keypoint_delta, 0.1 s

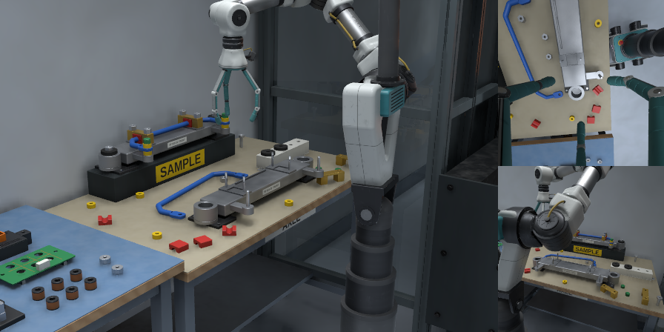R -47 513 1980, -1 100 -1, 30 0 -95, 100, tips 0 -56 200, 49 28 200, -49 29 200. Base. Camera 1648, 0 32 95, 100 0 0

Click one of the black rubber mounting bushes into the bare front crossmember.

R515500559481500471520501532t500511500i490494500m510494500 B500500500
